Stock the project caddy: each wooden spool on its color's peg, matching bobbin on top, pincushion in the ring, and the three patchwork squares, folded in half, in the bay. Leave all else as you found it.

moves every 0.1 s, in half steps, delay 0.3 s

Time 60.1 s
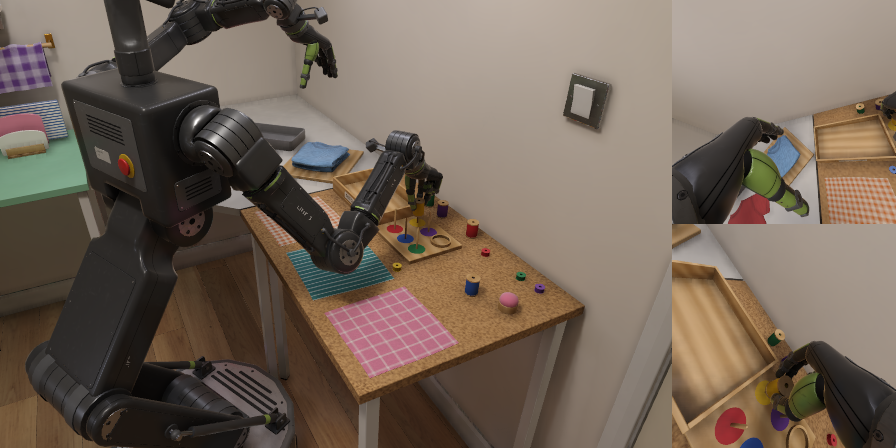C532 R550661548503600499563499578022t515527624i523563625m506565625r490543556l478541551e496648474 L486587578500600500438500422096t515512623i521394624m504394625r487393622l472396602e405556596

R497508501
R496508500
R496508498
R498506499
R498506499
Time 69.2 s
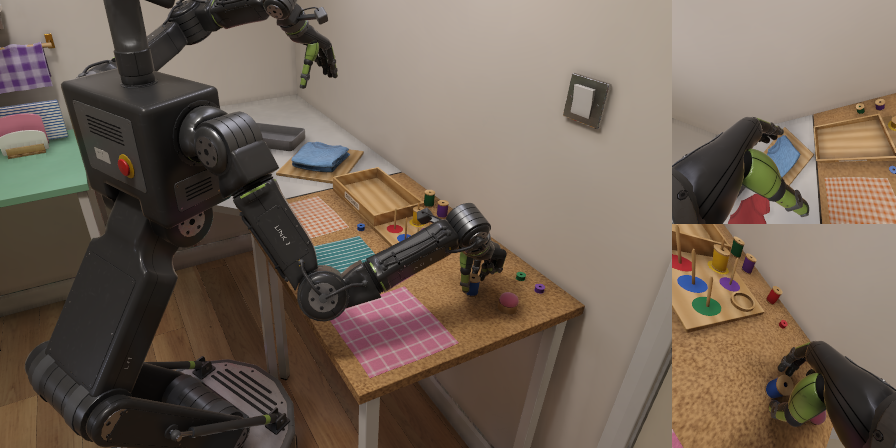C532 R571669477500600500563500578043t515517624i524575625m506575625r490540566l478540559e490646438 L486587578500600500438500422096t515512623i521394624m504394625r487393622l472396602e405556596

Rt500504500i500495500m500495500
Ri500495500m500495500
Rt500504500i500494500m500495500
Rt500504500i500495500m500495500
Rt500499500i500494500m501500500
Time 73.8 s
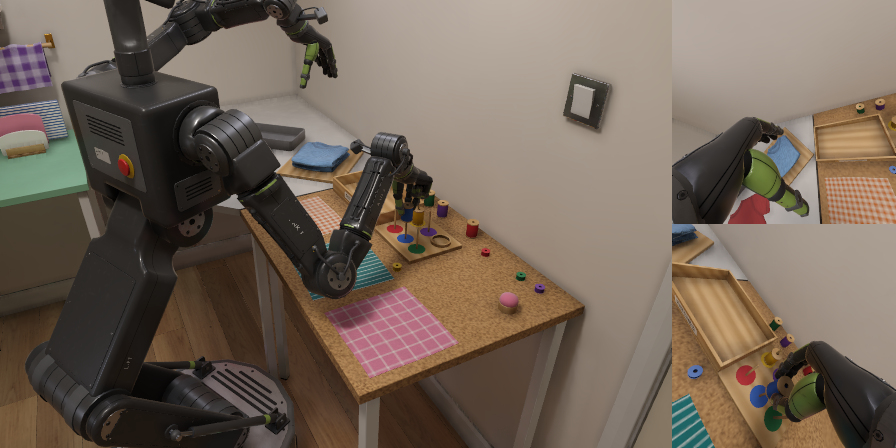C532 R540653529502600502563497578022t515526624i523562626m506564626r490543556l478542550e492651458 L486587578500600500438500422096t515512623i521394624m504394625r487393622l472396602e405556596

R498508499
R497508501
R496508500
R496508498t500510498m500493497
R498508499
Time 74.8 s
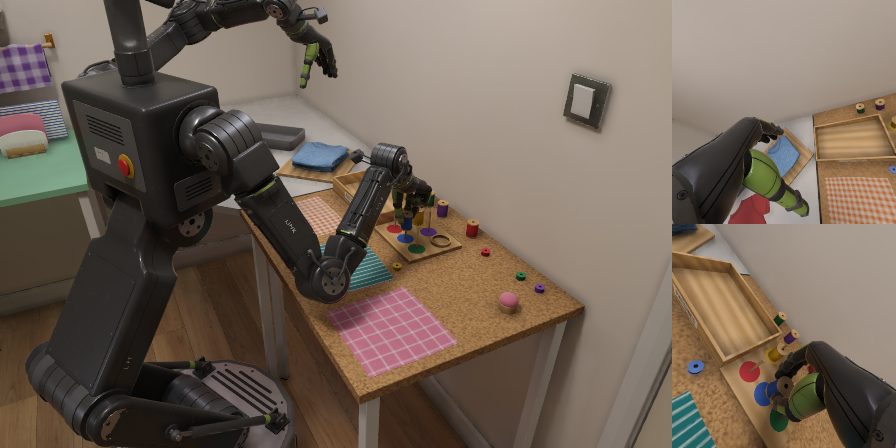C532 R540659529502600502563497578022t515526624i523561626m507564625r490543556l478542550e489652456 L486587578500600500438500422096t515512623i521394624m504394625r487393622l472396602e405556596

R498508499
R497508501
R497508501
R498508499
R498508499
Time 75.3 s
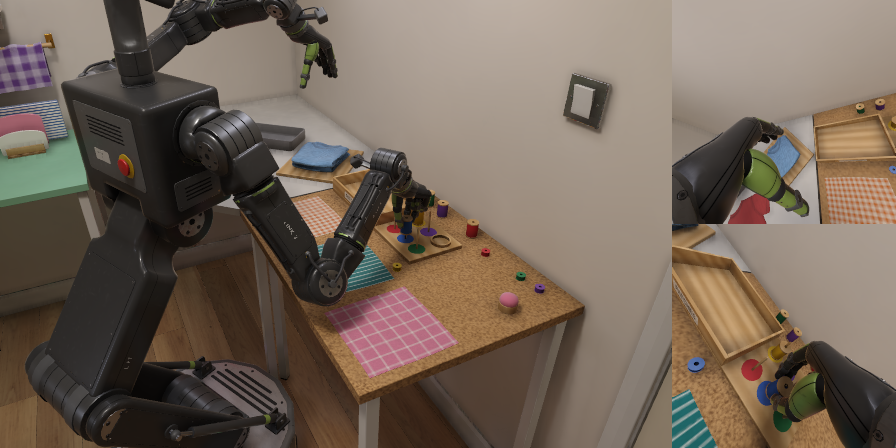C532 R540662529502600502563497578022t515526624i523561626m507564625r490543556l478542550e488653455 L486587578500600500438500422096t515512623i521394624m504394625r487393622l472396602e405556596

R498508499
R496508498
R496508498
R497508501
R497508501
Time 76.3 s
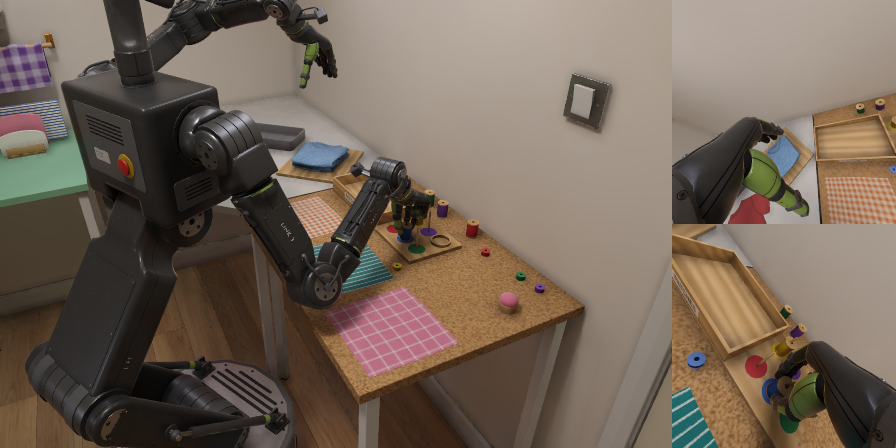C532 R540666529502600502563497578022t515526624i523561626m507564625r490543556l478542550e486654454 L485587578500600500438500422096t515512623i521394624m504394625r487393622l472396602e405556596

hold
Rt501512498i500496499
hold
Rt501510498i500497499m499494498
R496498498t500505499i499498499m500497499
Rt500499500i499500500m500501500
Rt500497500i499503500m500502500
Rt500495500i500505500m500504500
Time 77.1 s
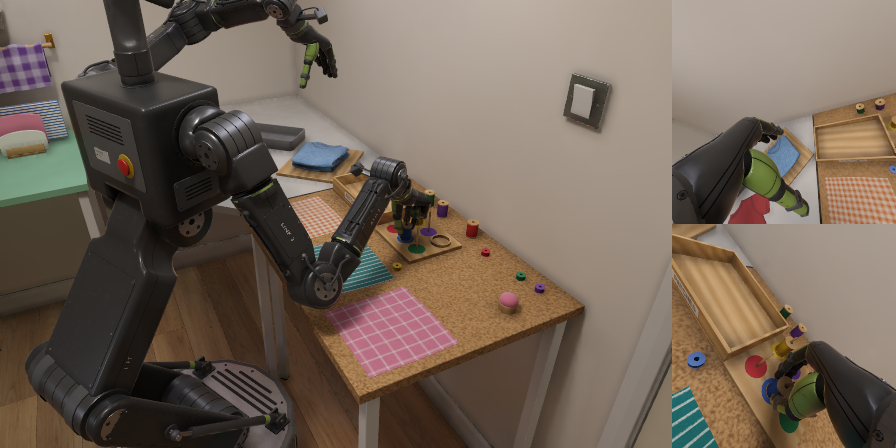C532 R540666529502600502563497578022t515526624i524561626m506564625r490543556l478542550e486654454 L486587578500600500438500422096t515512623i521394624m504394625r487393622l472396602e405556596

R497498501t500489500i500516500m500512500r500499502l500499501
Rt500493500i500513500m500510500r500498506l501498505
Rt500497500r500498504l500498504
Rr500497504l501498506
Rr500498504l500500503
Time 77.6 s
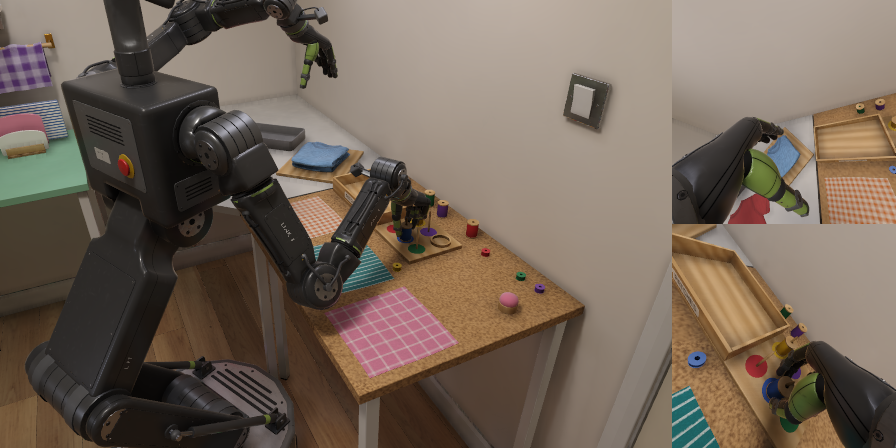C532 R540667529502600502563497578043t515516625i523575626m507575625r490542558l478541552e486654454 L486587578500600500438500422096t515512623i521394624m504394625r487393622l472396602e405556596

Rl500500503
Rl500500502
Rr500500502
hold
Rr500501501l501500501
Rr500501501
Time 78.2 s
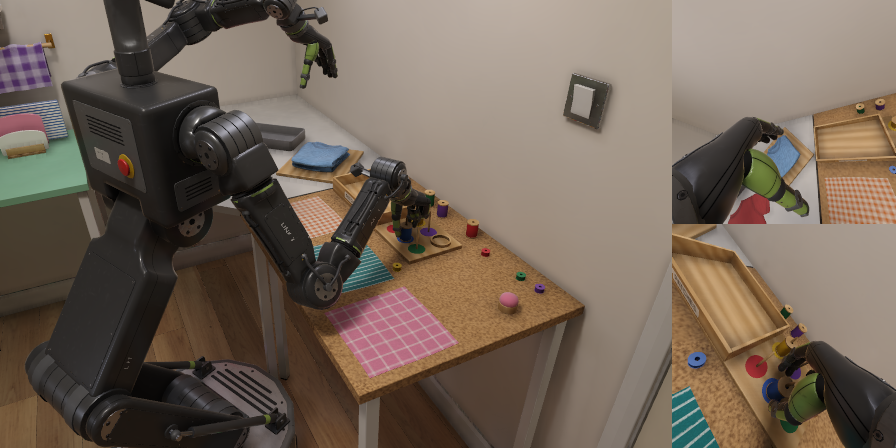C532 R540667529502600502563497578044t515517625i523577626m506576625r490539565l478539559e486654454 L486587578500600500438500422096t515512623i521394624m504394625r487393622l472396602e405556596

hold
R498490499
R498480499
R498470499
R498460499
R497454501
R497454501
R497460501
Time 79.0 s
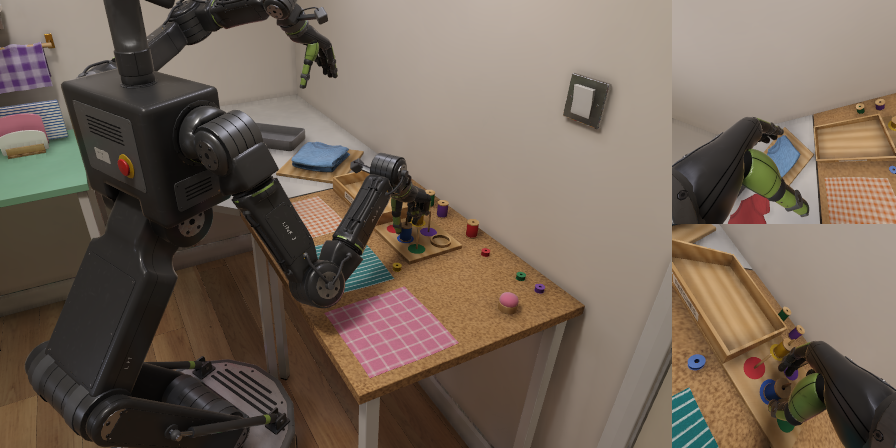C532 R540662529502600502563497578044t515517625i523577626m506576625r490540566l479539559e488653455 L486587578500600500438500422096t515512623i521394624m504394625r487393622l472396602e405556596

R496470498
R496482498
R498490499
hold
hold
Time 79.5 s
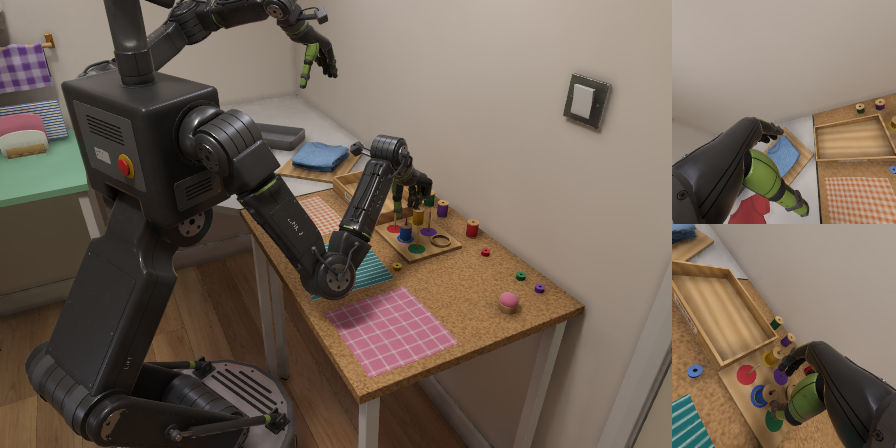C532 R540653529502600502563497578044t515517625i523577626m506576625r490540566l479539559e493650457 L486587578500600500438500422096t515512623i521394624m504394625r487393622l472396602e405556596

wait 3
R497498501
hold
hold
R500496509499496497500
R505494518498490495500
R509494528496486494500
R512492536495482491500
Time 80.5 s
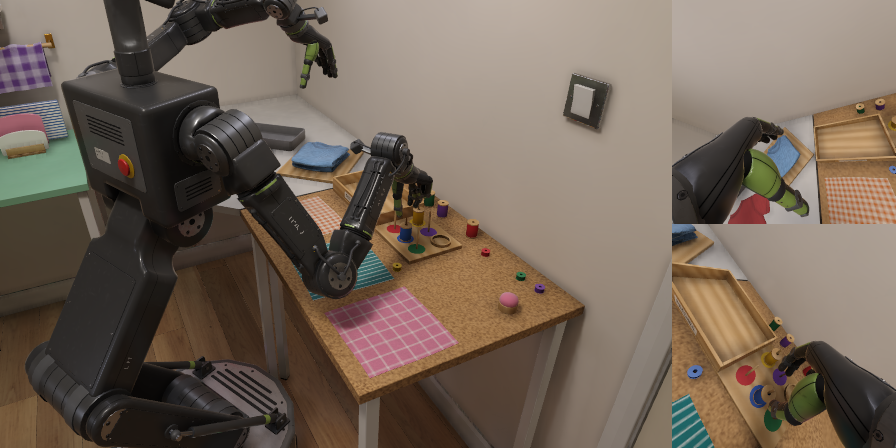C532 R540652529502600502563497578044t515517625i523577626m506576625r490540566l479539559e494650458 L486587578500600500438500422096t515512623i521394624m504394625r487393622l472396602e405556596

R515492544493478490500
R517490549492474488500
R520488553492474488500
R519490555492474488500
R519492555494472489500
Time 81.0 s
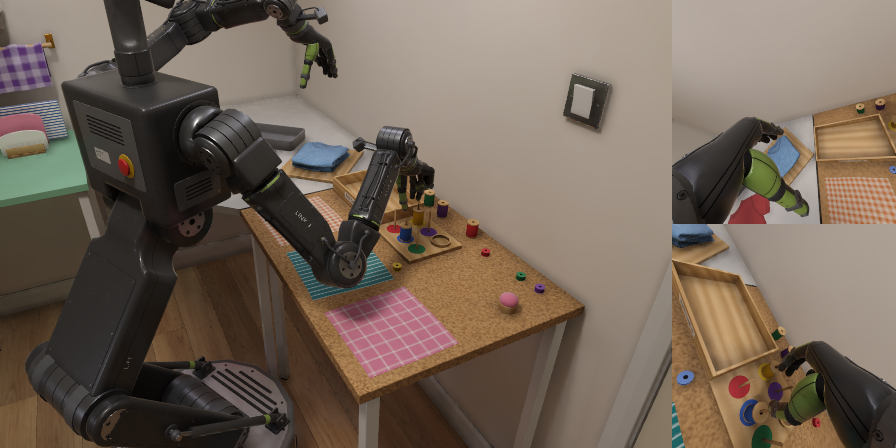C532 R544651539509600498549497587044t515517625i523577626m506576625r490540566l479539559e501645465 L486587578500600500438500422096t515512623i521394624m504394625r487393622l472396602e405556596

R519494556494474489500
R523502561496476489500
R525512566498476490500
R526518569500478491500
R526522569501480494500
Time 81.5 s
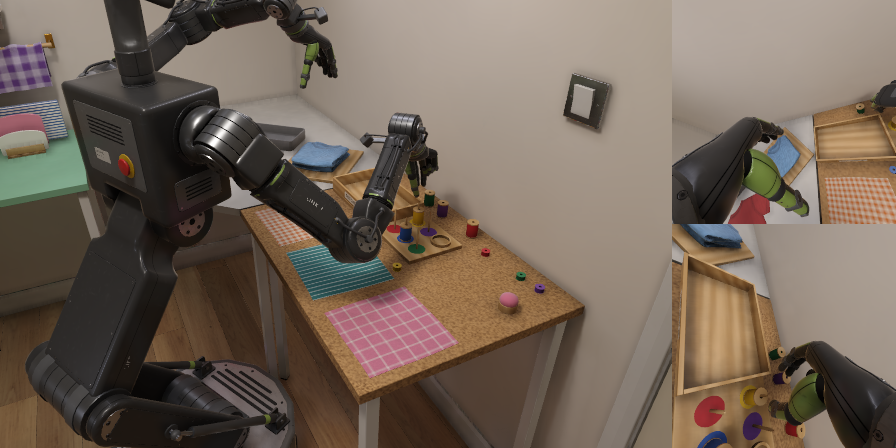C532 R551650554521598494526500597044t515517625i523577626m506576625r490540566l479539559e507638476 L486587578500600500438500422096t515512623i521394624m504394625r487393622l472396602e405556596

R525522562502482495500
R520518553502484495500
R515512540502488496500
R510508526502492496500
R502504514
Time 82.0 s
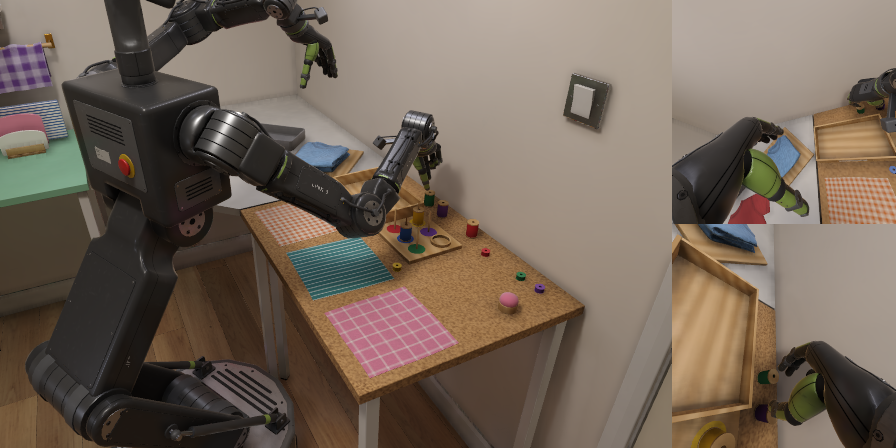C532 R559656572528596498507500600044t515517625i523577626m506576625r490540566l479539559e509632490 L486587578500600500438500422096t515512623i521394624m504394625r487393622l472396602e405556596

R498500504
hold
hold
hold
R498502499
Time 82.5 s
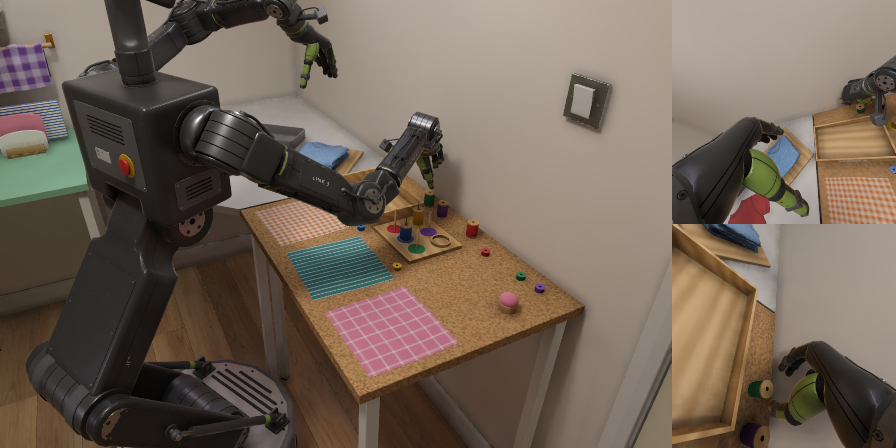C532 R561658577530596500501500600044t515517625i523577626m506576625r490540566l479539559e509631493 L486587578500600500438500422096t515512623i521394624m504394625r487393622l472396602e405556595

R498510499
R496516498498500499500
R497520497
R499524497
R499526497
R498524499
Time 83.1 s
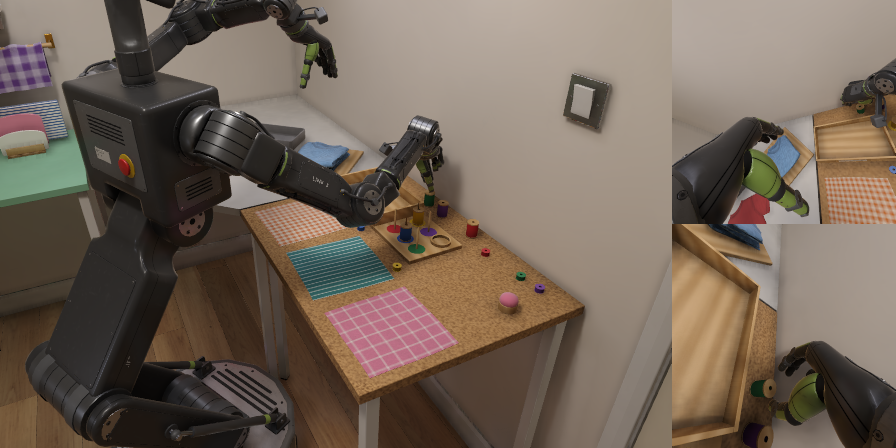C532 R561661577530595499502500600044t515517625i523577626m506576625r490540566l479539559e508632493 L486587578500600500438500422096t515512623i521394624m504394625r487393622l472396602e405556596

R496522498
R496518498
R498512499
R497504501
hold
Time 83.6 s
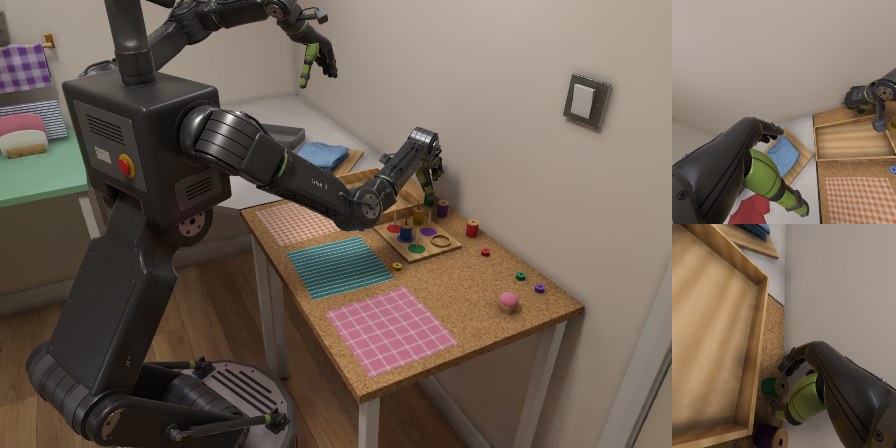C532 R562668576530595499502500600044t515517625i523577626m506576625r490540566l479539559e507634492 L486587578500600500438500422096t515512623i521394624m504394625r487393622l472396602e405556596

hold
hold
R498496499499502502500t500505500i500495500m500495500
R498496499501502503500
R496496498t500505500i500495500m500495500
Rt500505500i500495500m500495500
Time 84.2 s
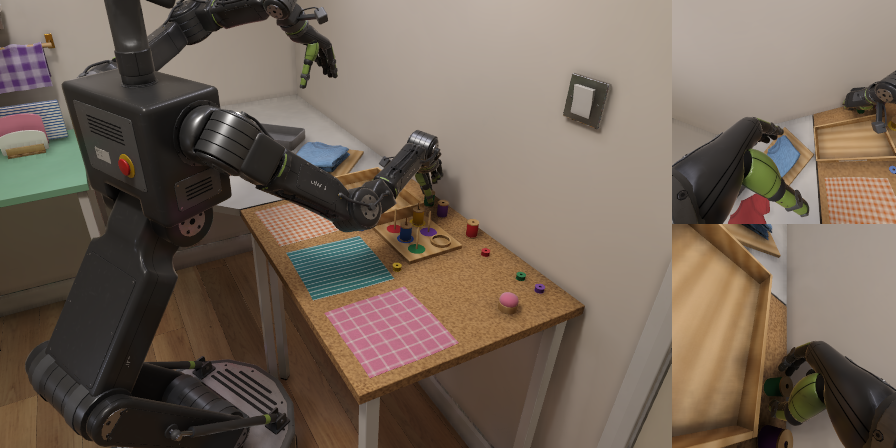C532 R562669576529596499502501600043t515518625i523576626m506576625r490540566l479539559e507634492 L486587578500600500438500422096t515512623i521394624m504394625r487393622l472396602e405556595

Rt500504500i500495500m500495500
Rt500505500i500495500m500495500
Rt500505500i500494500m500495500
Rt500505500i500494500m500498500
Rt500501500i500499500
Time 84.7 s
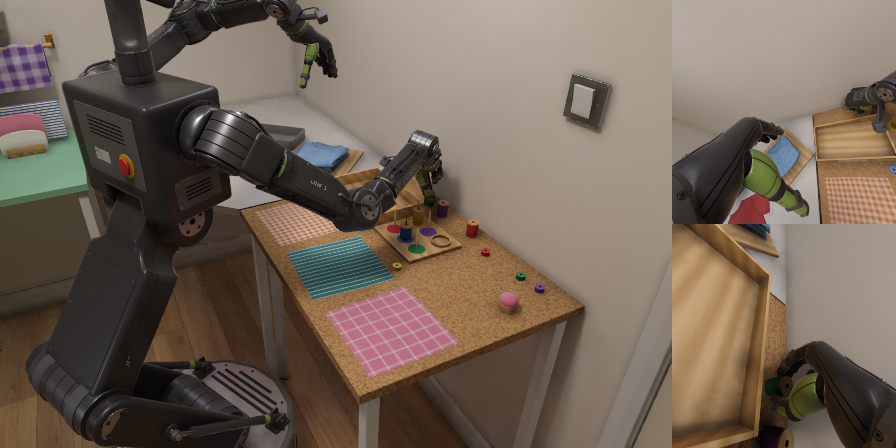C532 R562669576529596499502500600027t515525625i523567626m506567625r490540566l479539559e507634492 L486587578500600500438500422096t515512623i521394624m504394625r487393622l472396602e405556596

Rt501506498i500498499m500497499
Rt501511497i500497498m500495498r500500497l500500497
Rt501510497
Ri499495499r500500497
Rt501509498r500500497l501501498
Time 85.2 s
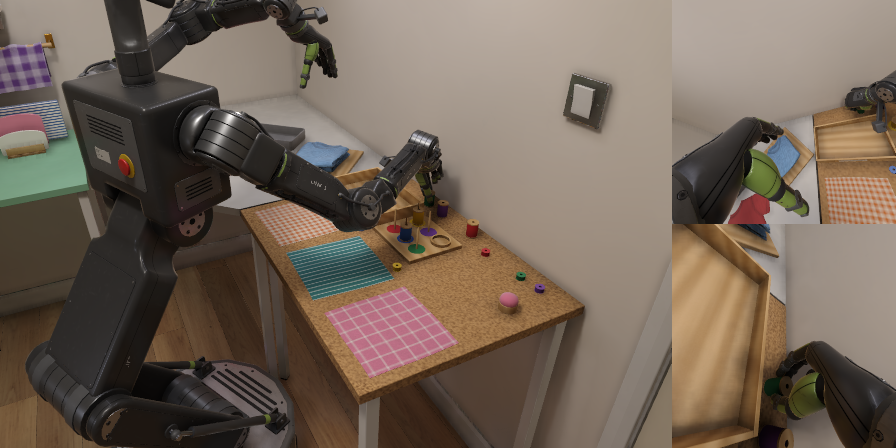C532 R562669576529596499502500600024t515527624i524565625m506566626r490540565l479539559e507634492 L486587578500600500438500422096t515512623i521394624m504394625r487393622l472396602e405556596

Rr500500497l501501498
Rl501501498
R498494499r500500497l500500498
R498482499
R496466498i500496499r500501497l500500498
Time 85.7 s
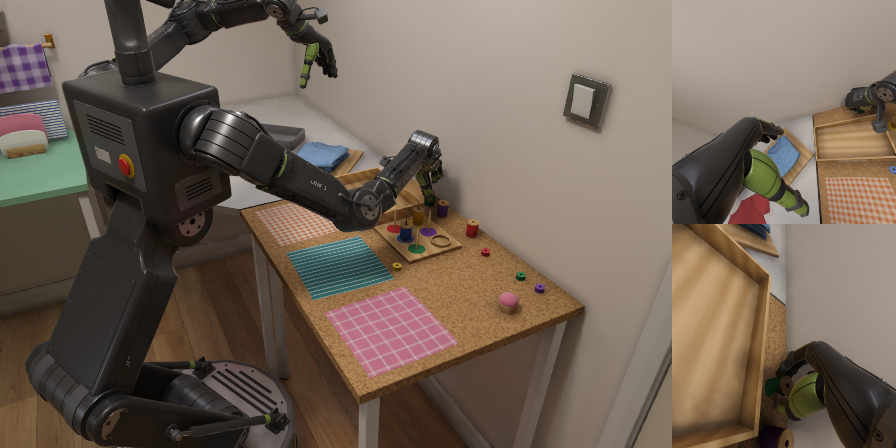C532 R562669576529596499502500600024t515527624i523565626m507566625r490540561l479540555e507634492 L486587578500600500438500422096t515512623i521394624m504394625r487393622l472396602e405556596

R495450498
R492438492499500497500
R490434478499506497500r499501499l500501499
R489436460500512500500
R487446440500518500500e503512464
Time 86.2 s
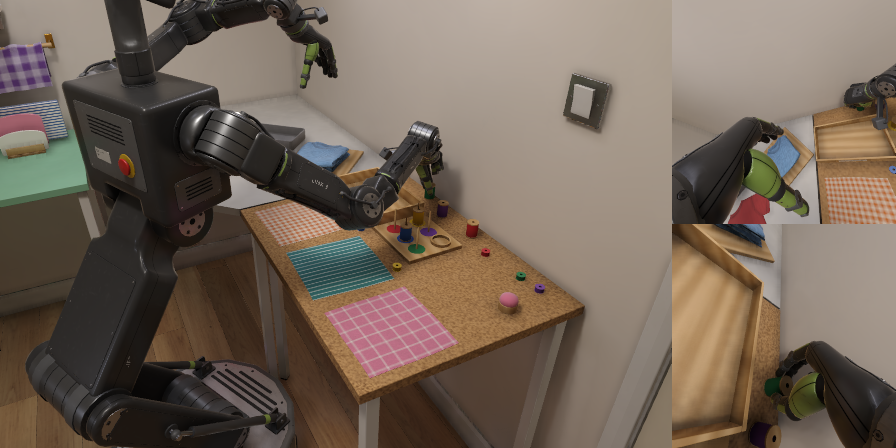C532 R561660576529596499502500600023t515527624i524565626m507566625r490541557l479541552e508632491 L486587578500600500438500422096t515512623i521394624m504394625r487393622l472396602e405556595

R485456425500524500500t501511498i499495499m499494498r500502499
R483468420497526501500t501512497i499494498l500500499
R481474419497528501500
R478486420500530500500t501512497m500493497
R477494420500532500500
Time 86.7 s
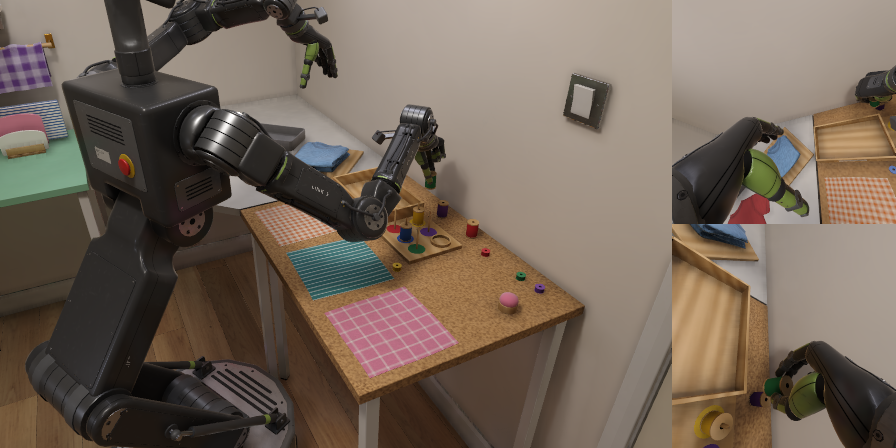C532 R558647559529595494520500598023t515527624i524565626m506566625r490543556l478542551e509635480 L486587578500600500438500422096t515512623i521394624m504394625r487393622l472396602e405556596

R475500419497532501500
R472502420497532501500
R472504420500532500500
R473504422500532500500
R477506429497528501500
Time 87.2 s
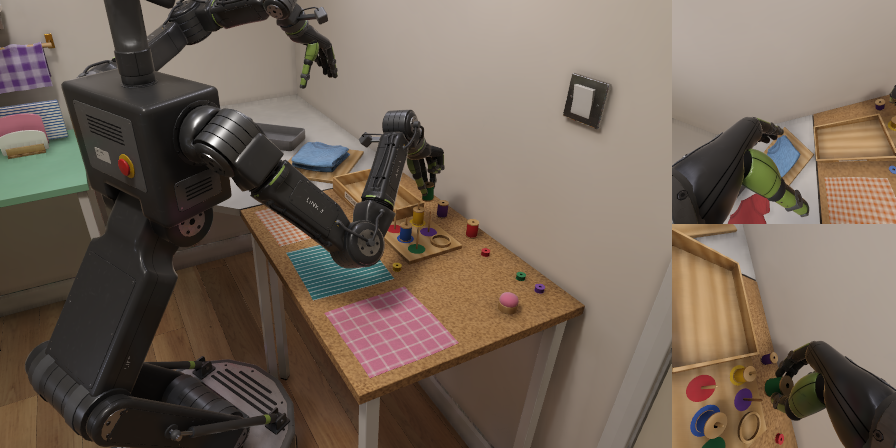C532 R552645537526596486547500588022t515527624i524564625m506566625r490543556l478541551e506641464 L486587578500600500438500422096t515512623i521394624m504394625r487393622l472396602e405556596

R481506439497524501500
R484508453498516499500
R488508468e481510478
R493504482t501510497i499496499m500494498
R496500494499502502500t501509498i499497499m500495498
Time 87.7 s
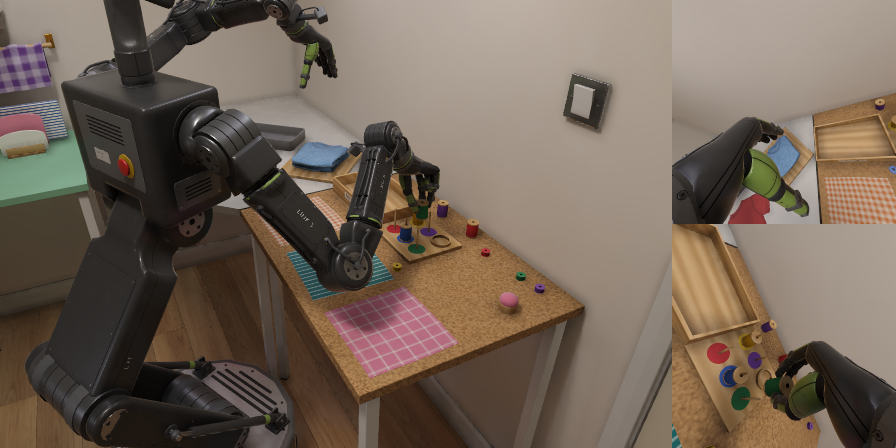C532 R546647519522596481566499575022t515527624i524564625m506566625r490543556l478541551e499645452 L486587578500600500438500422096t515512623i521394624m504394625r487393622l472396602e405556596

hold
hold
Rt500509498m500495499
hold
hold
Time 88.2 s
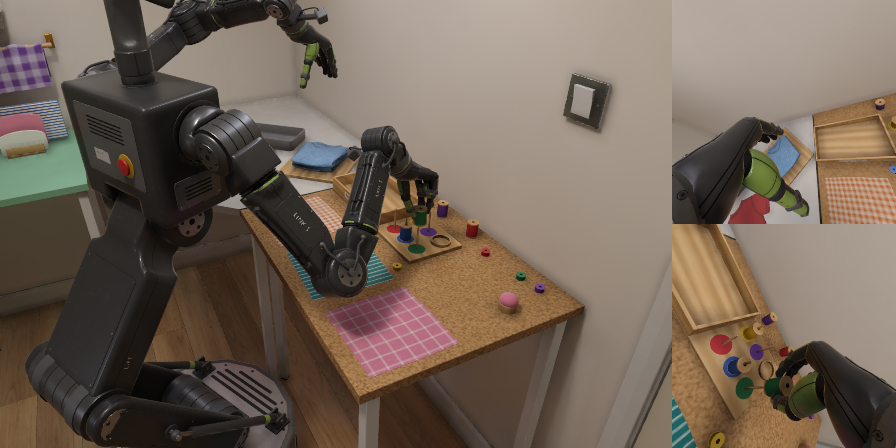C532 R546648517521596480567500574023t515527624i524564625m506566625r490543556l478541551e498645451 L486587578500600500438500422096t515512623i521394624m504394625r487393622l472396602e405556596

R496498500504500502500
R496502500508500508500
R496502498508500508500
R498500499505500504500
R497500501
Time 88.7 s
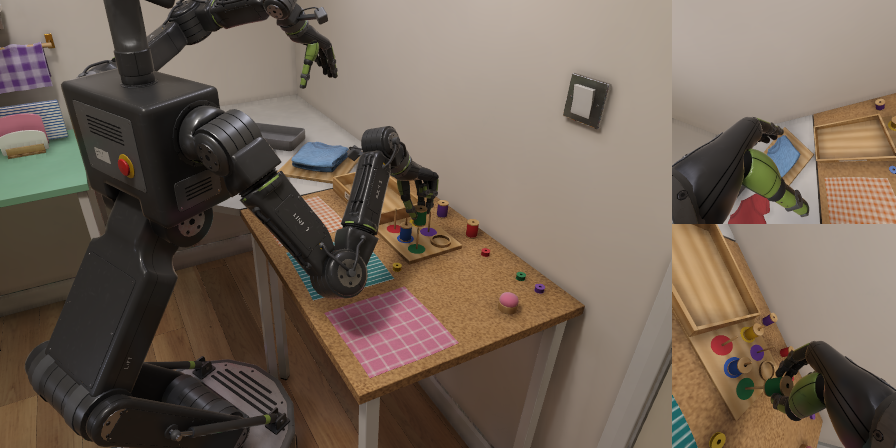C532 R545649517519597483567500574023t515527624i524564625m506566626r490543556l478541551e497646451 L486587578500600500438500422096t515512623i521394624m504394625r487393622l472396602e405556596

R497504501
R496508500
R496508498
R498508499
R498508499
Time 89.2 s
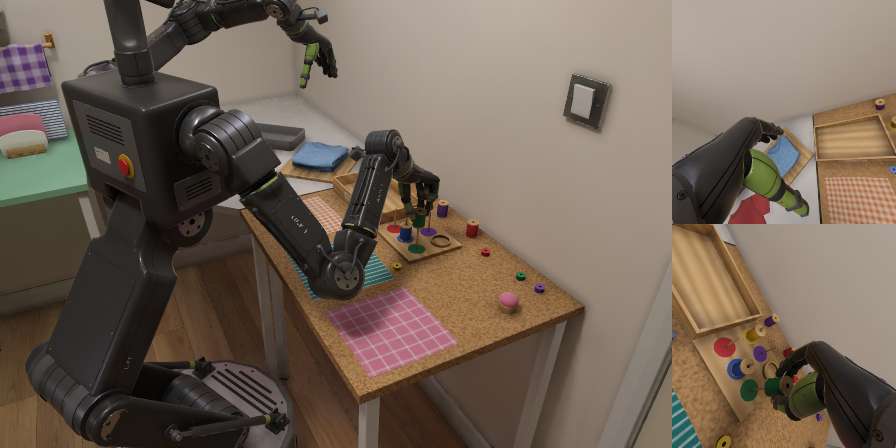C532 R545651517517597485567500574023t515527624i524564625m506566626r490543556l478541551e496647450 L486587578500600500438500422096t515512623i521394624m504394625r487393622l472396602e405556596

R497508501
R497508501
R498508499
R496508498
R496508498
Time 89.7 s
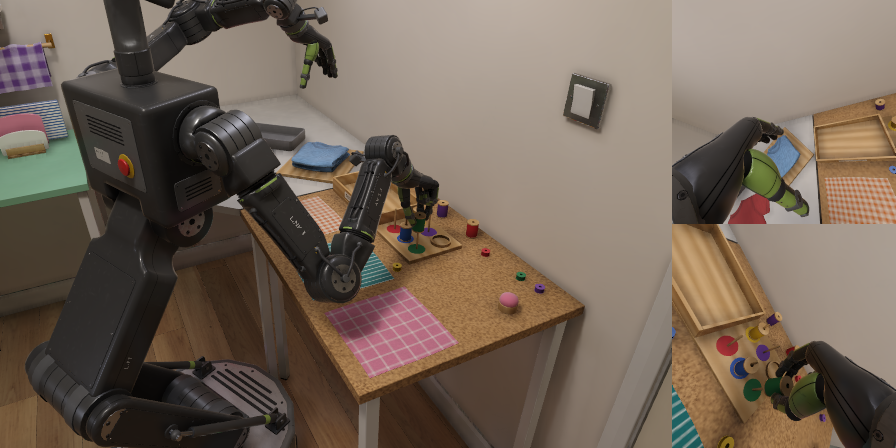C532 R545653517517597485567500574023t515527624i524564625m506566626r490543556l478541551e494648450 L486587578500600500438500422096t515512623i521394624m504394625r487393622l472396602e405556596

R498508499
R498508499
R497508501
R497508501
R498508499
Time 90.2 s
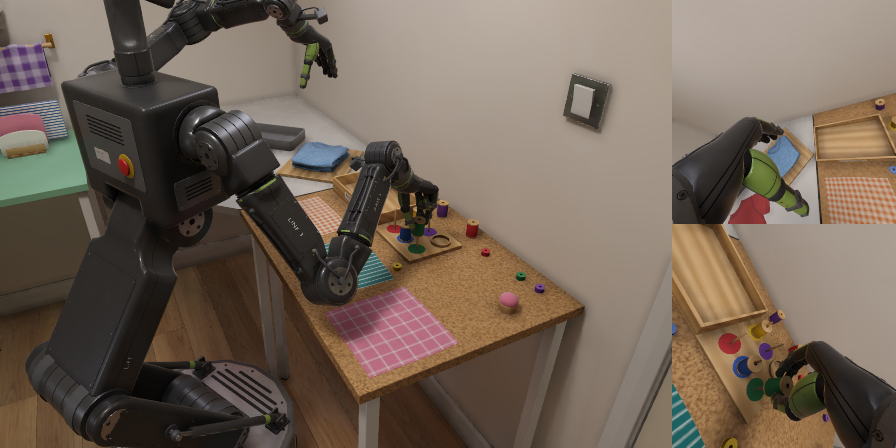C532 R545657517517597485567500574023t515527624i524564625m506566626r490543556l478541551e493648449 L486587578500600500438500422096t515512623i521394624m504394625r487393622l472396602e405556596

R498508499
R496508498
R496508500
R497508501
R497508501
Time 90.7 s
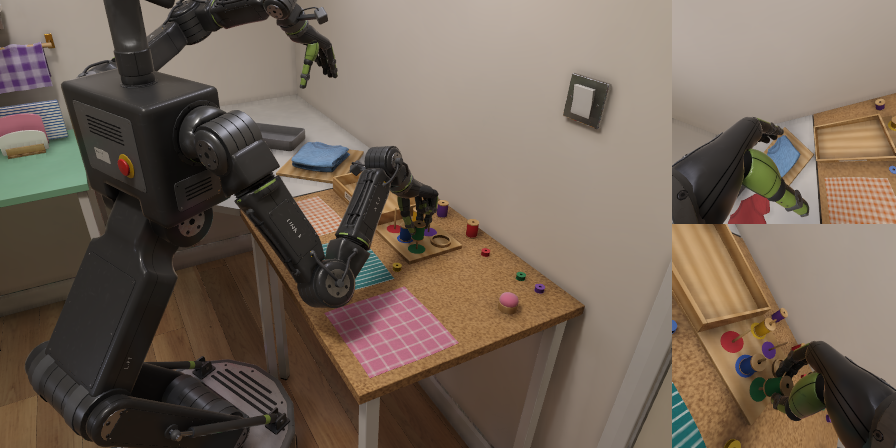C532 R545659517517597485567500574023t515527624i524564625m506566626r490543556l478541551e491649448 L486587578500600500438500422096t515512623i521394624m504394625r487393622l472396602e405556596

R498508499
R498508499
R498508499
R497508501
R498508499
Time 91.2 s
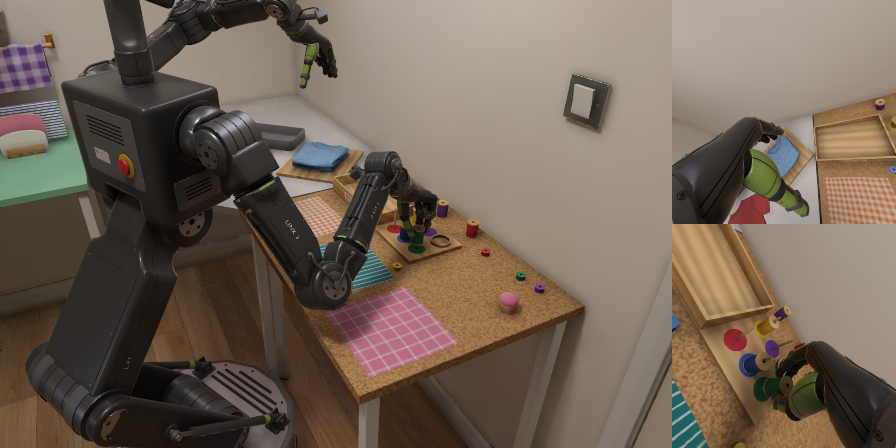C532 R545662517517597485567500574023t515527624i524564625m506566626r490543556l478541551e490650447 L486587578500600500438500422096t515512623i521394624m504394625r487393622l472396602e405556596

R498506499
R498506499
R497508501
R498510499
R498506499
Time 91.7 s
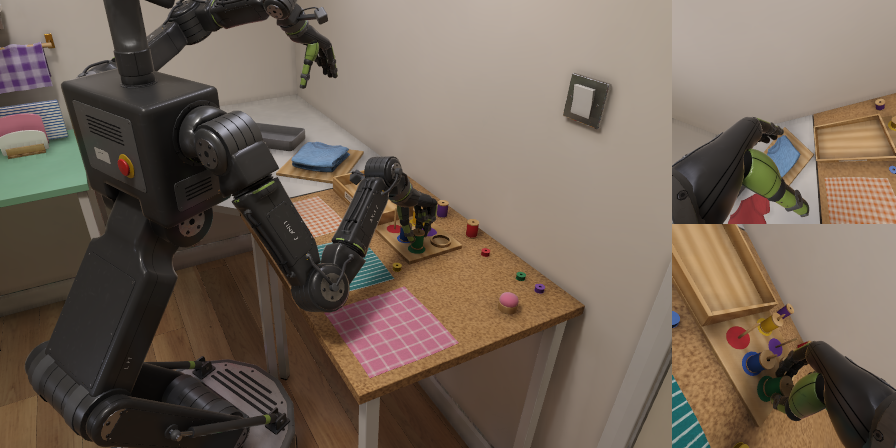C532 R545665517517597485567500574023t515527624i524564625m506566626r490543556l478541551e489651447 L486587578500600500438500422096t515512623i521394624m504394625r487393622l472396602e405556596

hold
Rt500510498m500494498
Rt501511497i499496499m500493497
Rt501512497i499495499
Rt500506499i499498500m500497499
Rt500500501i500501500m500500501
Rt500498500i500503500m500503500
R496500498t500496500i500504500m500504500
Rt500490499i500511500m500511499r500499502l500499501
Rt500491500m500509500r500500504l501497503
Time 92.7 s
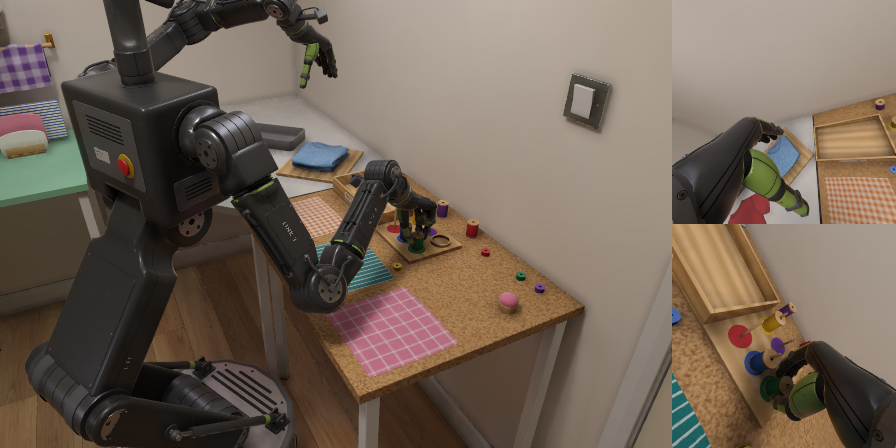C532 R545667517517597485567500574025t515526625i524565625m506566626r490543556l478541551e488651446 L486587578500600500438500422096t515512623i521394624m504394625r487393622l472396602e405556596

Rt500495500m500506500r500499504l501498505
Rr500497504
Rr500497504
Rr500499504l500501503
Rr500500504
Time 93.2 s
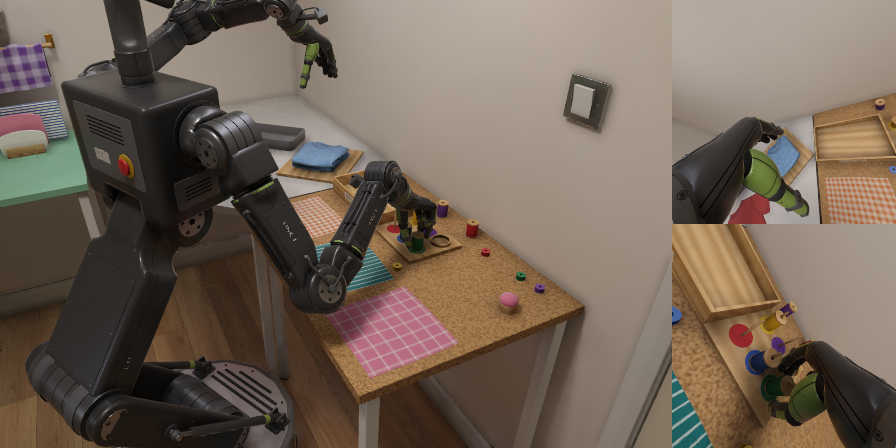C532 R545667517517597485567500574045t515517625i524576625m506577625r490542560l479539555e488651446 L486587578500600500438500422096t515512623i521394624m504394625r487393622l472396602e405556596

Rr500500502l500500502
Rr500500502l500500501
Rl500500501
Rl501500501
hold
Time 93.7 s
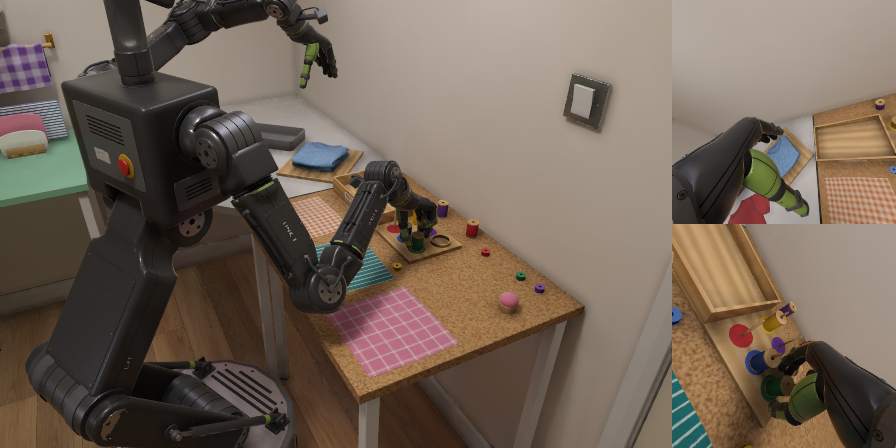C532 R545667517517597485567500574044t515517625i524576625m506577625r490540566l478540559e488651446 L486587578500600500438500422096t515512623i521394624m504394625r487393622l472396602e405556596

R498492499
R498482499
R497470501
R497462501
R498456499
R498454499
R497458501
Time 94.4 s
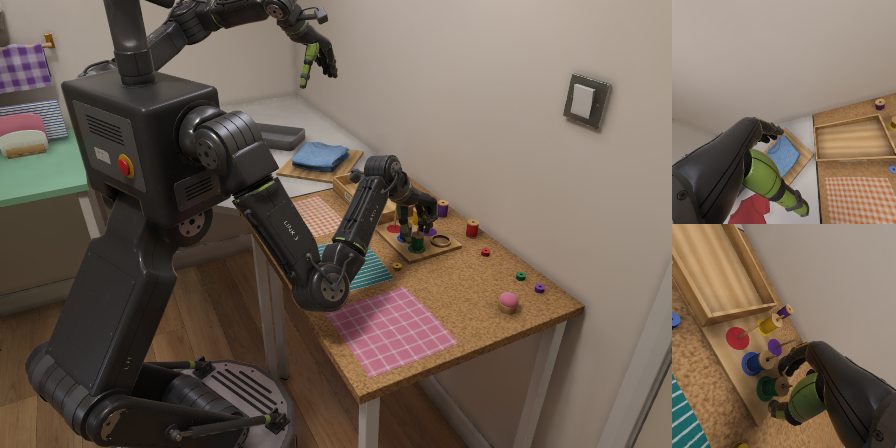C532 R545662517517597485567500574044t515517625i524576625m506577625r490540566l479540559e490650447 L486587578500600500438500422096t515512623i521394624m504394625r487393622l472396602e405556596

R497466501
R498478499
R498490499
hold
hold
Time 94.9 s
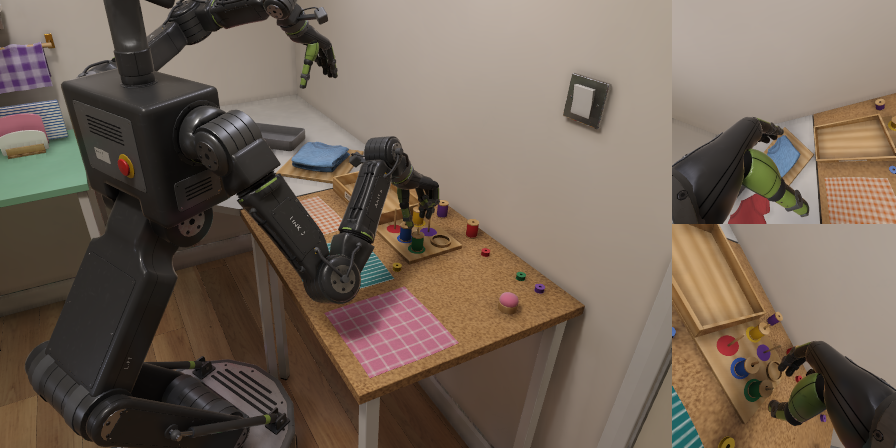C532 R545653517517597485567500574044t515517625i524576625m506577625r490540566l479540559e495647449 L486587578500600500438500422096t515512623i521394624m504394625r487393622l472396602e405556596

R502496510498494499500
R509494519498488499500
R515492531500484500500
R517490540501478498500
R522490549501472498500
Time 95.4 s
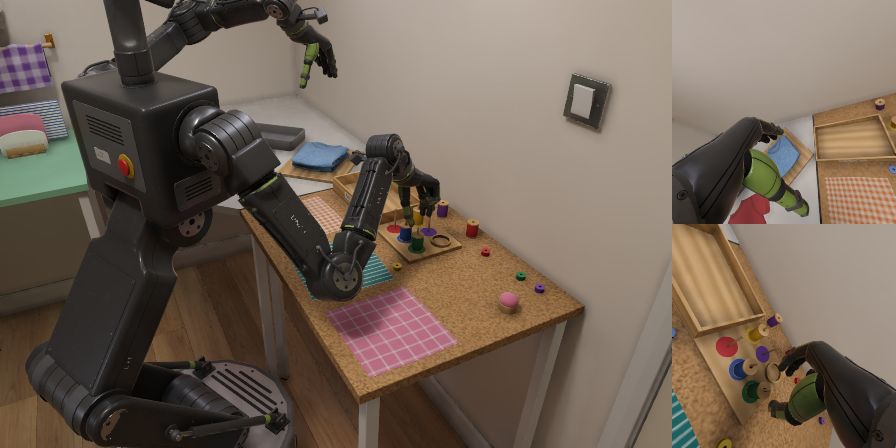C532 R547652519518597484564500577044t515517625i524576625m506577625r490540566l479540559e497646451 L486587578500600500438500422096t515512623i521394624m504394625r487393622l472396602e405556596

R527488553499470497500
R529488557499470497500
R529490559501468498500
R530496561501468498500
R531504564501472498500
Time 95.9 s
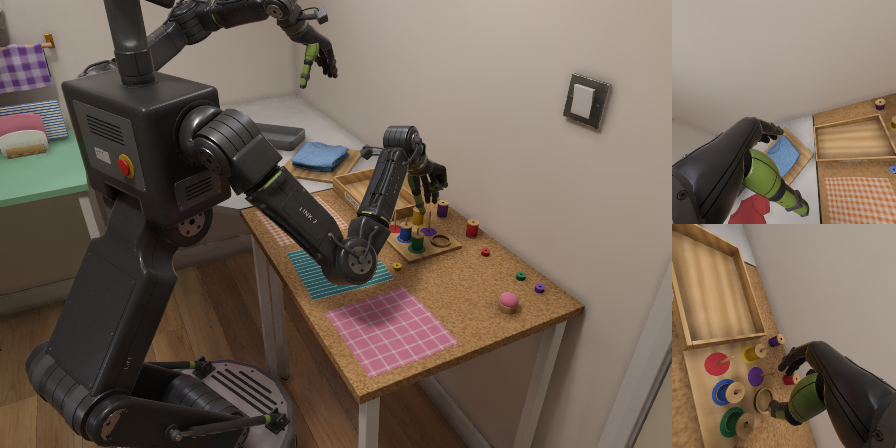C532 R554650533523597488543501590044t515517625i524576625m506577625r490540566l479540559e504641459 L486587578500600500438500422096t515512623i521394624m504394625r487393622l472396602e405556596

R532514567501474498500
R531522568500476500500
R528524565502480501500
R526522555503482499500
R519518541503486499500
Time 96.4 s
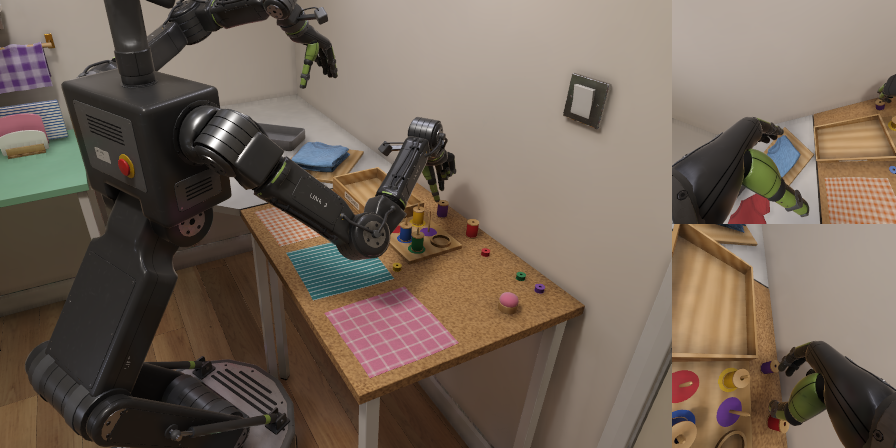C532 R563653551525597494518501598044t515517625i524576625m506577625r490540566l479540559e510635473 L486587578500600500438500422096t515512623i521394624m504394625r487393622l472396602e405556596

R511512529501490498500
R504504515
hold
hold
hold
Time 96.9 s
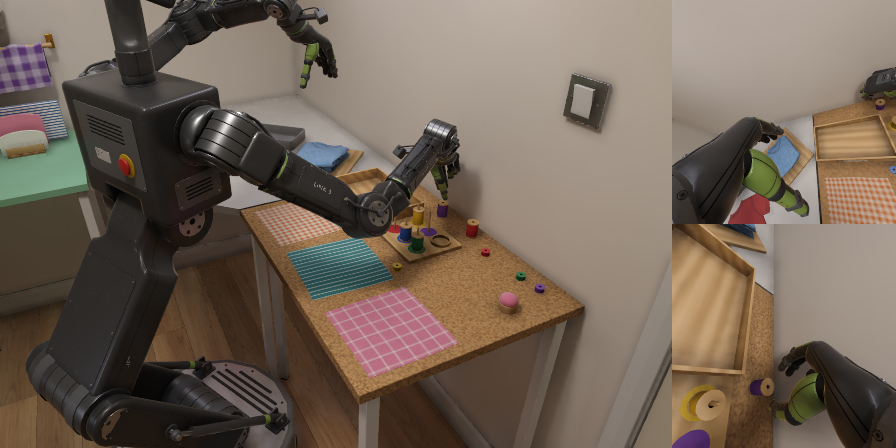C532 R569657561526597497507501600044t515517625i524576625m506577625r490540566l479540559e512631483 L486587578500600500438500422096t515512623i521394624m504394625r487393622l472396602e405556596

hold
R496504500
R496510500502500501500
R496516498
R496520498
R496526498
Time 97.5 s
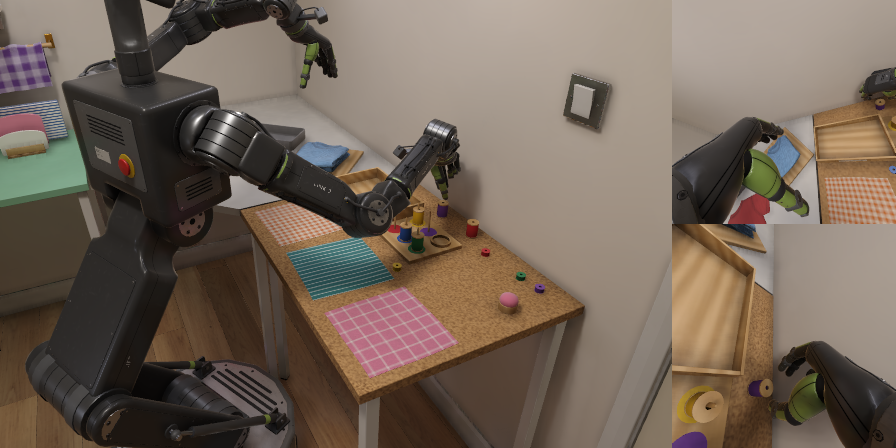C532 R568658561526597498507501600044t515517625i524576625m506577625r490540566l479540559e511632482 L486587578500600500438500422096t515512623i521394624m504394625r487393622l472396602e405556596

R496528498
R496526498
R496522498
R498516499
R498512499
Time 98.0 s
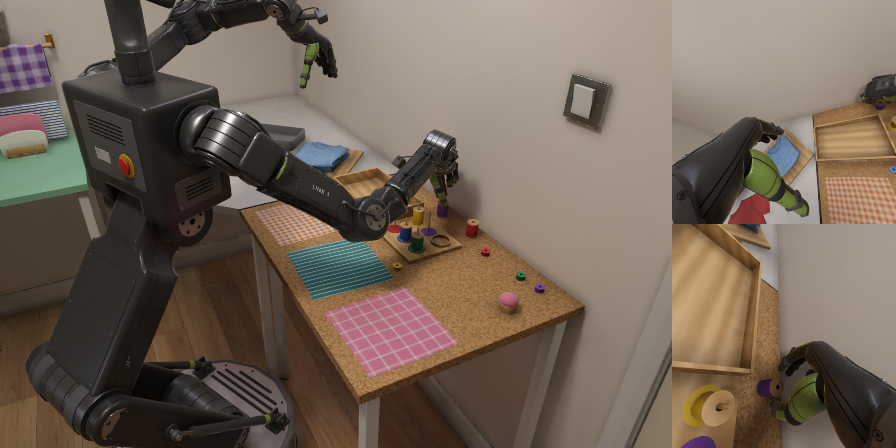C532 R568666561525597498507500600044t515517625i524576625m506577625r490540566l479540559e510634482 L486587578500600500438500422096t515512623i521394624m504394625r487393622l472396602e405556596

hold
hold
hold
hold
Rt500506500i500496500m500495500
